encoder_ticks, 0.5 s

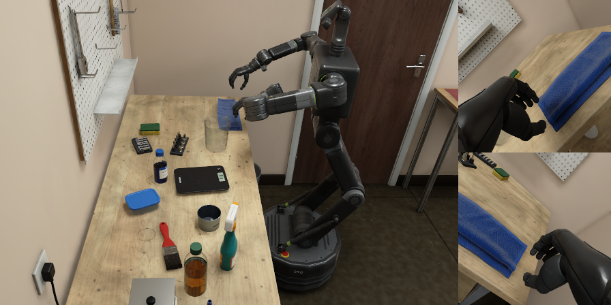R joints 19 83 -36 121 45 -36 39, 431 -342 247, 21 5 -98, 95 24 22, 35, tips 15 22 124, 21 72 125, 4 71 125, -12 72 122, -28 74 109. L joints 78 14 -106 122 18 -96 105, 387 -32 237, 28 -2 -96, -95 13 -28, 35, tips 15 -22 124, 21 -72 125, 4 -72 125, -12 -72 121, -28 -74 109. Torso joints 390. Base. Camera 351 1796 1242, 4 -83 -56, -99 -8 5
2265,2989,1635,3425,2564,1643,2492,35,15,22,124,21,72,125,4,71,125,-12,72,122,-28,74,109,2933,2212,846,3438,2258,956,3238,35,15,-22,124,21,-72,125,4,-72,125,-12,-72,121,-28,-74,109,390,0,0,2048

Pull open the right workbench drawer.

2273,2988,1634,3420,2594,1633,2470,35,15,21,124,21,72,125,4,72,125,-12,72,121,-28,74,109,2963,2275,871,3471,2328,1057,3162,35,15,-22,124,21,-72,125,4,-73,125,-12,-72,121,-28,-73,109,390,0,0,2048
